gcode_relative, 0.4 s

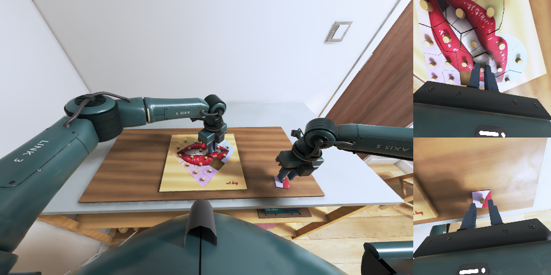R 355 -291 58, 0 0 -100, 4 -100 0, 27. L 493 -38 52, 0 0 -100, 68 -74 0, 11. Base. Camera 111 -2 497, 71 -2 -70, -3 -100 0

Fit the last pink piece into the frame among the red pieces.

T1 G91 G1 X0.3 Y-0.2 Z-19.7
T2 G91 G1 X0.2 Y-0.3 Z-9.1 A0.0 B0.0 C0.0 S0.0
